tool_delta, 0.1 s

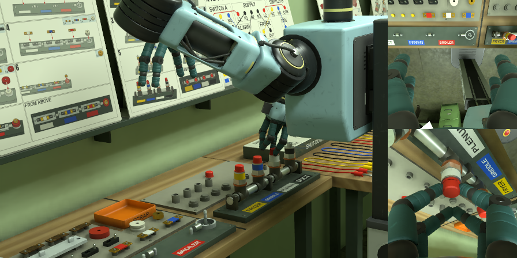R 183 478 1747, -35 93 -6, 16 0 -99, 15, tips 19 -17 130, 19 14 130, -19 6 127, -19 -4 126. L -67 208 1404, 0 100 0, 60 0 80, 112, tips 19 66 131, 19 -66 131, -19 -66 131, -19 66 131. Base. Camera 597, -1 23 97, 100 5 0

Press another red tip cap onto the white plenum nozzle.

R500500499500500500485t500524489i500465479m500479485r500521485 L500500500500500500500 B500500500
